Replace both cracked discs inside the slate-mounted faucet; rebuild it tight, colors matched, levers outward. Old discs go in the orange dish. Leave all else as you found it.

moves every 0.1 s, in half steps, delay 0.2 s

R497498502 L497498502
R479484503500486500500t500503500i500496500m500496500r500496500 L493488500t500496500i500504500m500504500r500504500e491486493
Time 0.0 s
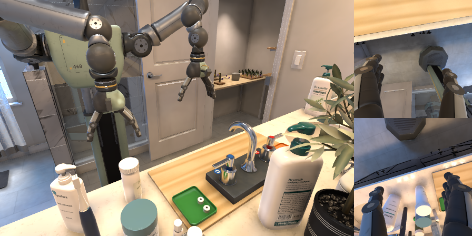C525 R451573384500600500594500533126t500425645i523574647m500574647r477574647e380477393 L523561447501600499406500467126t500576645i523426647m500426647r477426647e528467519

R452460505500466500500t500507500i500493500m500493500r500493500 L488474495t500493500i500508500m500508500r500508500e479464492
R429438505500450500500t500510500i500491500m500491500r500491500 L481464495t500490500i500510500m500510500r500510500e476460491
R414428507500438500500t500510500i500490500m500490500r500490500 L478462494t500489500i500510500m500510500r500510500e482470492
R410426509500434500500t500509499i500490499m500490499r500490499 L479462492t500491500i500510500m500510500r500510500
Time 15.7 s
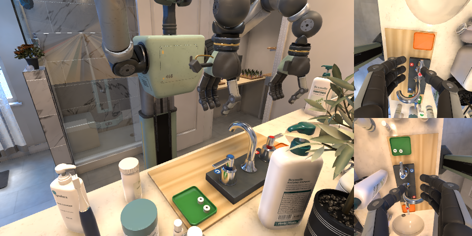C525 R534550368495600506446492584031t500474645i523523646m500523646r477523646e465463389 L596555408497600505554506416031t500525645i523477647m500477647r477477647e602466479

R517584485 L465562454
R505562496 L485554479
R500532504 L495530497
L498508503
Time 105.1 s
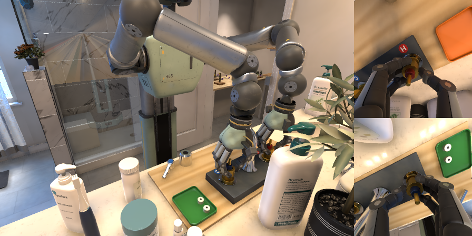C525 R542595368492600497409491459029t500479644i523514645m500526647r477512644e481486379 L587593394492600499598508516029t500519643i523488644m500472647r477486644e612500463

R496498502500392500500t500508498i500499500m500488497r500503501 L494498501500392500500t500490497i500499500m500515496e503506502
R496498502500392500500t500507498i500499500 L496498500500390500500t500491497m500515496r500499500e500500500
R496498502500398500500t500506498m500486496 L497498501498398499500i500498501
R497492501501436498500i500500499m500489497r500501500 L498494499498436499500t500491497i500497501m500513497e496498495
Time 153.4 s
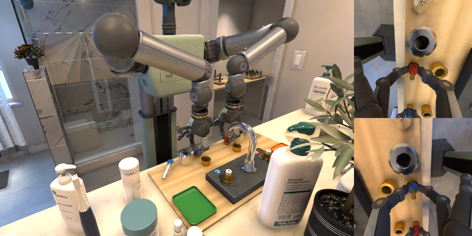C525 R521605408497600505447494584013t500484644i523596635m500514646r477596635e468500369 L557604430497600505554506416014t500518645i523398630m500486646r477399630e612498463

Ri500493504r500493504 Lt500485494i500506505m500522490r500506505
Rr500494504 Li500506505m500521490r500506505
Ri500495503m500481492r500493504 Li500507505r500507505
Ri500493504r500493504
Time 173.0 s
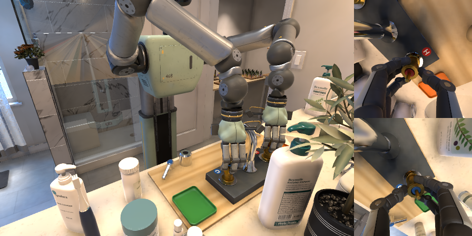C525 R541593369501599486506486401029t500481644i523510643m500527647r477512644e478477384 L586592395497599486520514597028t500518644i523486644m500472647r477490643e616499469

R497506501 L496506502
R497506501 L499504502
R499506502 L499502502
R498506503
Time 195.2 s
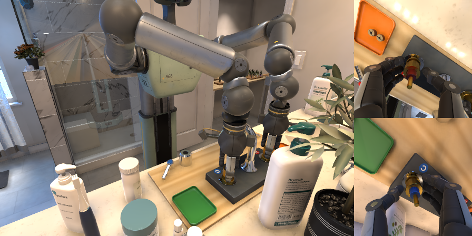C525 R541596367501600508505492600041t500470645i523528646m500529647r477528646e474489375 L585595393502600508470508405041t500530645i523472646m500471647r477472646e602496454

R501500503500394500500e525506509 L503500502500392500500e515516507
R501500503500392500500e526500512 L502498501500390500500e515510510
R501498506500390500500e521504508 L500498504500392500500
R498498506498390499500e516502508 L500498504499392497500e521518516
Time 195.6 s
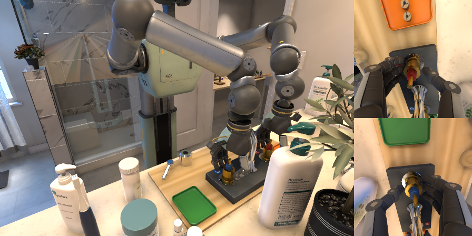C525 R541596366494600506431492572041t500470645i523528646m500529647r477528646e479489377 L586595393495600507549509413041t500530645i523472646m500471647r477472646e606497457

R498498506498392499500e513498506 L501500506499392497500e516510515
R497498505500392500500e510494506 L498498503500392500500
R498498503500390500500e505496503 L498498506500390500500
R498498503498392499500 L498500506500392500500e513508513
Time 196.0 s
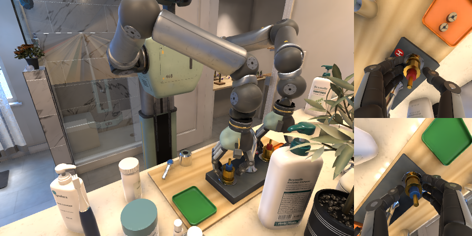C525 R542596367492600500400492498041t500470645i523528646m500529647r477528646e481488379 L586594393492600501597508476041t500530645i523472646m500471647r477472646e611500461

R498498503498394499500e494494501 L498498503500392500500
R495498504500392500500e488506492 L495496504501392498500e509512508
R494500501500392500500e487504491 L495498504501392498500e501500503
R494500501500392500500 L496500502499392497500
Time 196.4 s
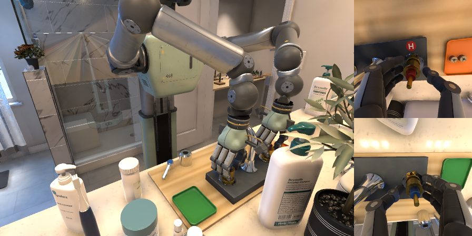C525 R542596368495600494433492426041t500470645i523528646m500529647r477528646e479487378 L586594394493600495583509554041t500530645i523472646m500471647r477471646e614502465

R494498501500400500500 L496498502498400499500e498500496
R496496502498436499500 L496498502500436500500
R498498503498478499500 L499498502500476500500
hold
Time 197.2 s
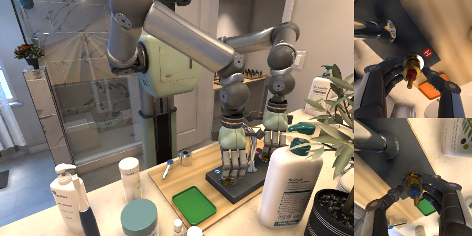C525 R541596368501600491506491401041t500470645i523528646m500529647r477528646e476483379 L586595394499600492520508598041t500530645i523472646m500471647r477472646e614502465

R499498502500504500500t500505500i500496500m500499500r500495500 L497498501500504500500t500495500i500504500m500505500r500504500
R499498502500512500500t500505500i500496500r500495500 L499498502500512500500t500495500i500504501m500500499r500504501
R499498502500526500500t500505500i500496500r500496500 L499498502500526500500t500498500i500504500r500504500
R499498502500558500500t500501499i500501500m500498499r500501500 L499498502500558500500t500499500i500501500m500501500r500501500e496488500
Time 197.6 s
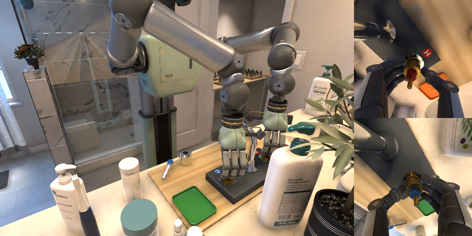C525 R541596368500600491503491400034t500475645i523524646m500527647r477523646e477483379 L585595394498600492523508597033t500526645i523476646m500475647r477477646e614502465

R500498500500590500500t500510497i500497499m500492498r500497499 L500498500500590500500t500490497i500503499m500508499r500504499
R500500500500606500500t500518492i500492497m500487496r500492497 L501498498499606502500t500480492i500508497m500513497r500508497e487480491
R501500498500610500500t500522491i500490497m500486496r500490497 L501500498499610502500t500476489i500511496m500515495r500511496
R499498497500608500500t500519492i500493498 L499498497500608500500t500480492i500507498m500515496r500507498
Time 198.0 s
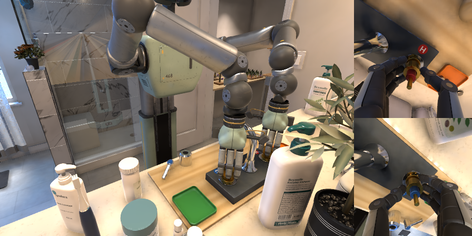C525 R541596368496600492455492411031t500478645i523521646m500526647r477520646e478488377 L586595394495600494567508574030t500523645i523480646m500475647r477481646e613498464

R497498498501608498500t500517493m500484496 L495496497500608500500i500504499m500518495r500504499e472476477
R495498497501610498500t500515494i500498500m500483496r500499500 L493496496500610500500t500484494i500501500m500519495
R492498497500608500500t500513495i500499500m500484496r500501501e503524492 L494496498500608500500t500485495r500502500
R492498497500608500500t500512496r500502501e500512496 L493496500500608500500t500486496i500500501m500517496r500501500
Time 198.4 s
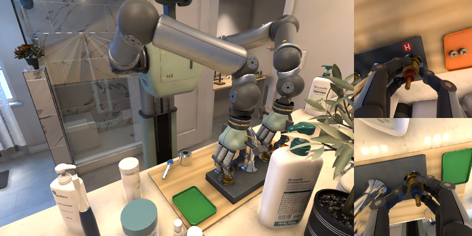C525 R542596367492600498404492473029t500481644i523515644m500528647r477512644e479495375 L586595394491600499600509501029t500520643i523487644m500473647r477487644e608493461

R491498499500606500500t500512496i500501501m500486497e494510494 L493496500500606500500t500487496i500499501m500516496r500499500e472496473
R490498501500606500500t500511496m500487497e492508495 L493498500500606500500t500488496m500514497e480508475
R492498502500610500500t500511496m500488497r500501500e486514489 L492498502500610500500t500490496i500498500m500511497r500498500e481508478
R492498502500608500500t500511496i500501500m500490498r500502500e483512489 L493498503500608500500t500492497
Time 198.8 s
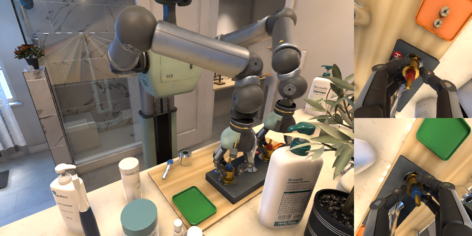C525 R542596367493600504415492551030t500479645i523515645m500526647r477513644e477497374 L586595393494600506569508429029t500521644i523487644m500474647r477487644e602490457

R492500502503606499500t500510497e479512489 L493498503502608501500t500493498i500497501e481502481
R491498504501610498500i500501500 L494498506500610500500m500512497r500499501e485502486
R492498505500608500500e476512489 L494498506500608500500t500492497i500499500e491500492
R493500507502606501500t500511496e479508492 L496498507500608500500m500512497e494502494
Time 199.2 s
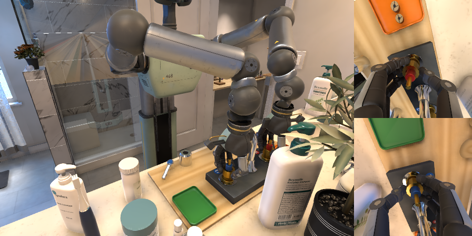C525 R542596366499600508479492597030t500479645i523516645m500526647r477515644e472500371 L585595393500600508495508400030t500521645i523484645m500473647r477485644e599489454

R493500507502606501500e479518489 L498498506502606501500e495500497
R495498508500608500500e479522489 L498498506502608501500e500498500
R495498508500608500500e484506495 L498498506500608500500t500490497i500501500m500513497r500501499
R497500508501606498500e489506495 L500498507499608502500r500502499e507500507
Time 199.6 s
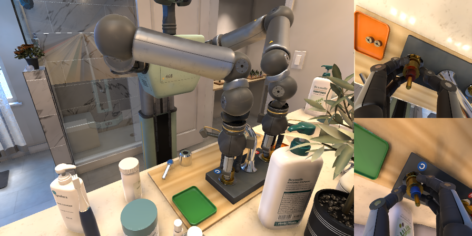C525 R541596366504600507557492582030t500479645i523516645m500527647r477515644e466502368 L585595393506600506424508436030t500521645i523484645m500474647r477484645e598489454

R499498509501606498500i500499500m500488497r500499500e493510496 L501498506499608502500t500489497
R499498509500608500500e500500500 L503500507500606500500i500501500r500501500e505492510
R500498507500602500500e511492505 L504498505500602500500t500490497
R501498506500562500500 L502498504500562500500
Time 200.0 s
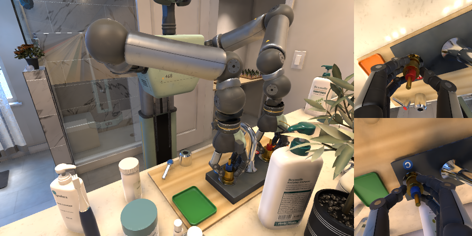C525 R540596367508600501599492514030t500479644i523516645m500527647r477515644e464503368 L584595394508600500401508512030t500522645i523485645m500474647r477486645e600486457

L503498502500522500500t500490497m500512497r500499500
L502498501t500491497i500499500
Lt500492497m500511497
R502498504500500500500t500507498m500491498 Lt500494498m500508498
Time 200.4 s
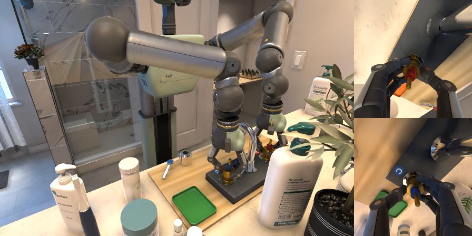C525 R540596367508600498597492477030t500479644i523516645m500527647r477514644e464502368 L584595394508600497413508548030t500522645i523485645m500474647r477486645e600484458

Rt500502499m500497499 Lt500498499m500503499
Rt500499500m500501500 Lt500499500m500499500
R501498503500498500500i500501500r500501500 L502498501500498500500t500501500
R501498503500496500500i500502500m500501500r500502500 L502498501500496500500i500499500m500499500r500499500
R501500503500488500500t500499500m500501500 L501500503500488500500m500499500r500498500
R501500503500474500500t500498500i500504500m500503500r500504500 L499500502500474500500t500502500i500497500m500496500r500496500
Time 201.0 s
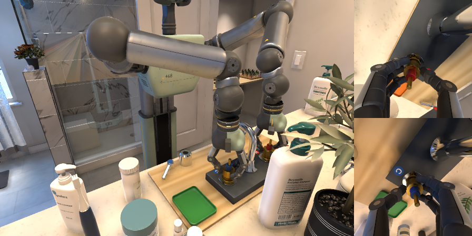C525 R540596367508600498597492478033t500477645i523516645m500528647r477515644e464502368 L585595394508600497412508547033t500524645i523484645m500473647r477485645e600485458

R500498500500442500500t500493500i500509501m500505500r500509501e504486505 L499500502498442499500t500506500i500491501m500494500r500491501
R498498499500410500500t500492500i500509501m500503500r500510502 L498500499498410499500t500506499i500490501m500496499r500490501
R500498500498396499500t500495500i500507501m500500499r500508501 L498498499500396500500i500492501m500499499r500492501
R500498500498394499500i500504501r500505501e520480510 L497498501500394500500t500501500i500495501m500502500r500495501
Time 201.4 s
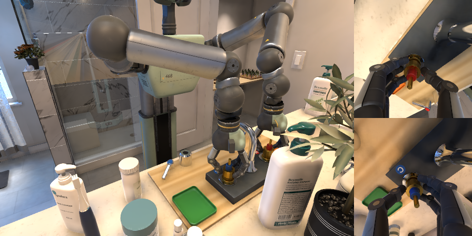C525 R541596367508600501599492511040t500473645i523522645m500531647r477521645e465499369 L585595394509600499402509516041t500528645i523479645m500469647r477479645e600488456

R500498500500392500500i500503501m500498500 L500498500498392499500m500503500
R502498501500392500500m500497500 L502498501499392497500
R503498502500392500500i500501500r500501500e535476520 L502500501501392498500e500526488
R502498501498392499500 L500498500500392500500e497510493
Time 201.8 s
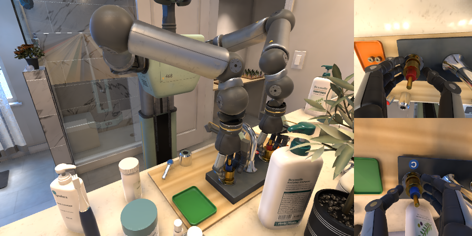C525 R541596367505600507561491579043t500470645i523527647m500530647r477527646e469495371 L585595393506600505421508439042t500530645i523473646m500471647r477473646e602494454

R501498503498392499500 L499498502498394499500r500499500
R501498503498390499500e537490516 L501498503499392497500e506510502
R501498503499392502500e533502512 L502500504500390500500
R501500503499394502500e529504511 L503498502500392500500e510506506
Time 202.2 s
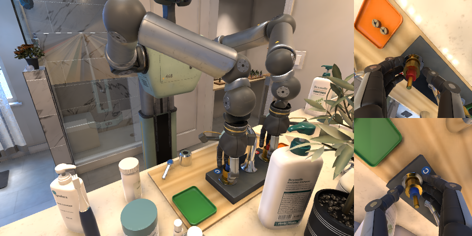C525 R541596367499600508484491598041t500470645i523528647m500528647r477528646e475490375 L585595393500600508490508401041t500530645i523472646m500471647r477472646e603496454

R501500506500392500500e524502511 L502500504501392498500
R500498504498390499500e521502508 L501496503499392497500
R500498504498390499500e518498509 L500498504498392499500e518510516
R498498506500392500500e513500506 L498498506500394500500
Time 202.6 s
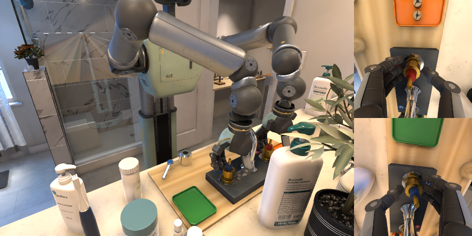C525 R541596367493600505417491555041t500470645i523528647m500528647r477528646e480489377 L586595393494600506566509425041t500530645i523472646m500471647r477472646e607499458

R498498506500392500500e508498505 L497498505500392500500
R498498503498394499500e503498502 L500500504500392500500e516512515
R498498503498394499500 L498498503501392498500e512502515
R495498504500392500500e496496500 L495498504501392498500
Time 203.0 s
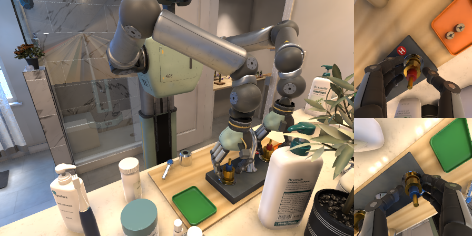C525 R542596367492600498403492477041t500470645i523528647m500528647r477528646e481488379 L586595394491600500600509497041t500530645i523472646m500471647r477472646e612501462

R495498504500392500500e490500496 L497498505498392499500e509508508
R496498502500394500500e485502493 L498498503498392499500e504498505
R494498501498392499500 L496498502500392500500
R494498501500398500500 L496500502500400500500e496498495
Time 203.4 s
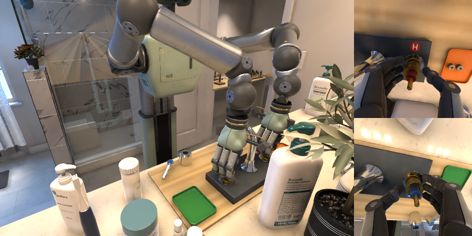C525 R541596368496600493450492414041t500470645i523528647m500528647r477528646e478486378 L586595394495600494571508570041t500530645i523472646m500471647r477472646e614502465

R497498501500438500500 L496500502501438498500
R498498503500478500500 L499496502
L499498502500496500500
L499498502
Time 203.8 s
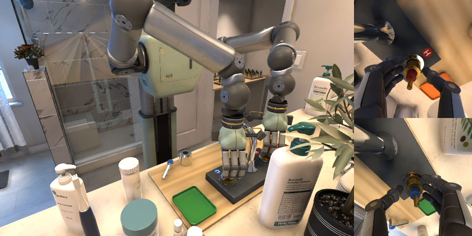C525 R541596368501600492506492400041t500470645i523528647m500528647r477528646e476484379 L585595394499600492520508598041t500530645i523472646m500471647r477472646e614501464

hold
Rt500501500i500498500m500498500r500499500 Lt500498500i500501500m500502500r500501500
Rt500505500i500495500m500495500r500496500 Lt500495500i500505500m500505500r500504500
Rm500495500 L499498502500502500500t500495500m500505500
R499500502500502500500t500505500i500495500m500500499r500496500 Lt500495500i500505500m500505500r500504500
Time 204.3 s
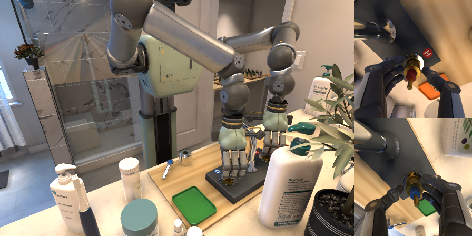C525 R541596368500600492506492400040t500470645i523527647m500528647r477527646e476484379 L585595394499600492520508598039t500529645i523473646m500472647r477472646e614501464

R499500502500504500500t500505500i500495500m500501499r500496500 L498498503500504500500t500495500i500504500m500500499r500504500
R498498503500510500500t500505500i500496500m500501500r500496500 L498498503500512500500t500500499i500504501m500499500r500504501
R499498502500526500500t500501500i500500499r500501500 L499498502500526500500i500503500r500504500e497494498
R500498500500560500500t500509497i500496499m500494499r500497499 L500498500500558500500t500490497i500504499m500507499r500503499
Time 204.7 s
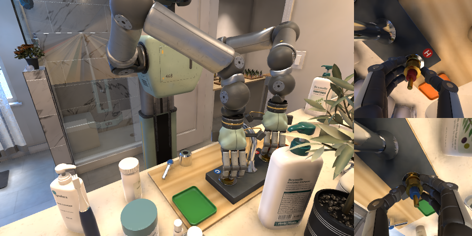C525 R541596368500600492503492400034t500476645i523521647m500528646r477522646e476484379 L585595394498600492523508597033t500525645i523479646m500474647r477477646e614501465

R500498500500590500500t500518492i500491497m500488497r500492497 L500498500499590502500t500479493i500508497m500512497r500507497e490482496
R500500500500604500500t500523489i500489496m500486496r500488496 L501500498499604502500t500474490i500511496m500515496r500510496
R501500498500608500500t500520491i500492497r500492497 L499498497500608500500t500478491i500508497r500508497
R498498496500608500500t500519493i500495499m500484496r500495499 L496498495500608500500t500481492m500518495r500505499e477478480
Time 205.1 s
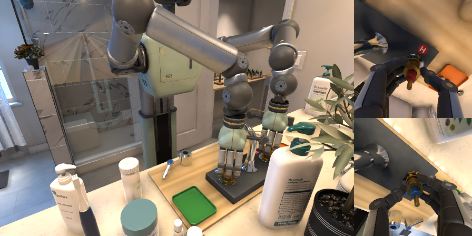C525 R541596368496600493454492411030t500480644i523515645m500527646r477517644e478489377 L586595395495600494567508574029t500521644i523485645m500474647r477483645e612497465

R496498495500608500500t500517493r500499500 L494498494500608500500t500485494i500500501m500515496r500502500
R495498497500608500500t500516494i500496499r500500501 L493498496500608500500t500487495i500498501m500513497r500501500
R492498497500610500500t500515494i500497499m500485496r500502501e502518494 L492498497501610503500t500489496r500500501
R492498497500610500500t500514495i500498500m500486497e498510496 L491498499501610503500t500490497i500498501m500512498e470490473
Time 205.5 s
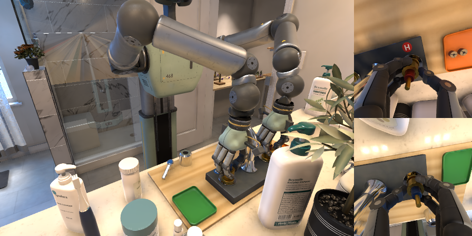C525 R542596368492600498404492472029t500481643i523514645m500528646r477511643e479495375 L587595394492600499600508502029t500519644i523489644m500473647r477486644e608493461

R491498499500608500500t500513495i500499500m500487497e493514493 L491498499500608500500t500491497i500497501m500513497r500499500e474500474
R490498501500608500500t500512496m500488497e489510491 L490498501500610500500t500492498e474500474
R490498501500608500500t500512496i500500499r500502501e486514489 L490498501500610500500t500493498m500510498r500498500e477502476
R491498504500608500500t500511496i500501500m500489498e482510491 L491498504500608500500m500512497e482506479
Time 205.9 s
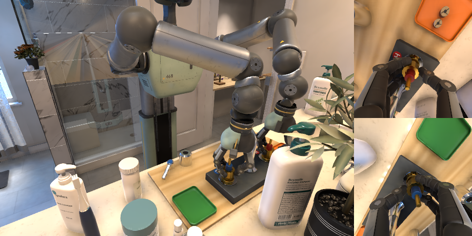C525 R542596367493600504415492552030t500480644i523514645m500527646r477513644e477497373 L586595393494600506569508428030t500520644i523487645m500473647r477485645e602490456

R491498504503608499500m500490498e479512489 L492500505500606500500t500493498i500499500m500511497e481504481
R491498504503606499500e475520487 L492500505500608500500e485502486
R491500506500608500500e476512489 L494498506502610501500e486496489
R493500507500608500500t500511496r500501500e478510490 L496498507502608501500e491498492
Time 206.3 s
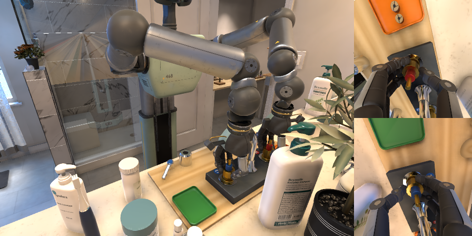C525 R542596366498600508480492598030t500479644i523514645m500527647r477514645e472500371 L585595393500600508495508400030t500521645i523485645m500473647r477484645e599490454

R493498507502608501500e477520488 L496500507500608500500e495498497
R495498508503608499500e479522489 L497500508500608500500e500500500
R496500510500608500500e484508495 L497498508500610500500e502496504
R496498510500606500500e489506495 L500500507502608501500e507500507
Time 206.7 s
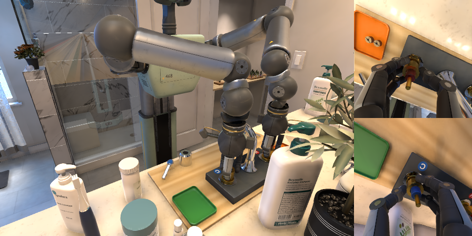C525 R541596366504600507557492581030t500479644i523514645m500527647r477515645e466503368 L584595393506600505424508436030t500521645i523485645m500473647r477484645e598488454

R498498511500608500500e495510497 L502500508502608501500
R501500510501608498500i500499500m500488497r500499500e500500500 L503500507500606500500
R502498508501600498500e505492503 L504500505499600502500
R503498507500562500500 L504498505499564502500
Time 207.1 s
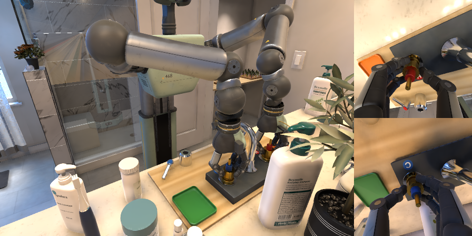C525 R540596367508600501599492514030t500480644i523515645m500527647r477515645e464503368 L584595394508600500401508512030t500521645i523485645m500473647r477484645e599485456

L503498502500522500500
R502498504500502500500
hold
Rt500508498m500491498 Lt500494498m500508498
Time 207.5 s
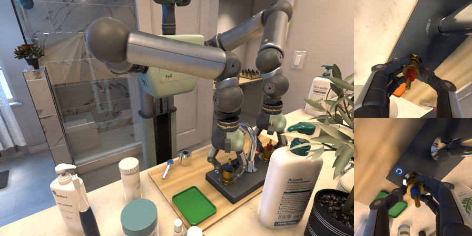C525 R540596367508600498597492476030t500480644i523514645m500527647r477514645e464502368 L584595394507600497413508548030t500521645i523485645m500473647r477484645e599484458

Rt500503499m500497499 Lt500498499m500503499
Rt500499500i500501500m500501500 Lt500501500m500499500
Rr500501500 Li500499500r500499500
R501498503500496500500i500502500m500501500r500502500 L503500502500496500500i500498500m500499500r500498500
R501498503500486500500t500499500i500502500m500501500 L501500503500486500500t500501500i500498500m500498500r500498500
R501500503500474500500t500497500i500504500m500503500r500504500 L501500503498474499500t500502500i500496500m500496500r500496500
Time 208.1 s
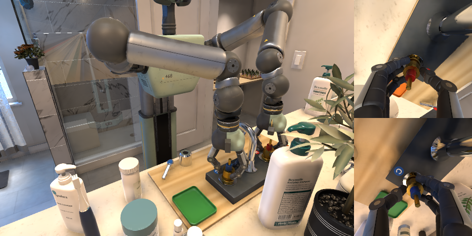C525 R540596367508600498597492477033t500478644i523515645m500528647r477515645e465502368 L584595394507600497412508548033t500523645i523485645m500473647r477483645e599484458

R500500500500444500500t500493500i500509501m500505500r500509501e502488504 L500498500498444499500t500507500i500491501m500494500r500492501
R500498500500414500500t500492500i500510501m500503500r500510501 L498498499500414500500t500507500i500490501m500497500r500492501
R500496500500402500500t500495500i500508501r500508501 L497500498500402500500t500506499m500500499r500493501
R500498500500398500500i500505501m500499500r500505501e513480509 L498498499499398497500t500502500i500495501r500496501
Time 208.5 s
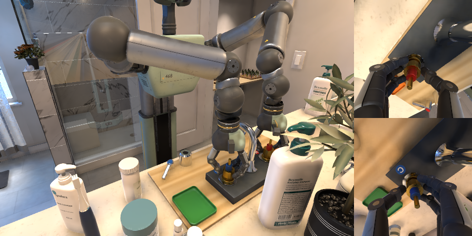C525 R540596367508600501599492509041t500473645i523521645m500532647r477521645e465500369 L585595394508600499402508517042t500528645i523478646m500468647r477477645e600487456

R500500500498398499500m500498500r500503501 L499498502499400497500m500502500
R500498500498396499500m500497500 L499498502500398500500t500499500m500503500
R501498503500398500500i500501500m500497499e531476518 L500498500500398500500
R502498501500398500500m500497500 L502500501500398500500
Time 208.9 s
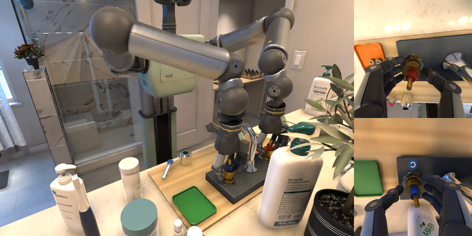C525 R541597367506600506565492575044t500470645i523527647m500531647r477527646e468496371 L585595393507600505417509445044t500531645i523472647m500469647r477472646e601493454

R501498503500398500500 L501500503499398497500e502514497
R501498503498398499500m500499500e536486518 L502498501499398497500e501506498
R501498503498398499500e533492516 L501498503498398499500e503502502
R501498503499398502500e530504509 L501498503500398500500
